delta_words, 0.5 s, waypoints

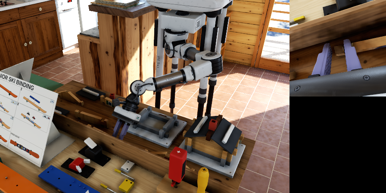R -115 708 843, -38 77 -52, -81 0 59, 23. Base. Camera 750, 0 52 86, 100 0 0

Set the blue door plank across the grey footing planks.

R down 11
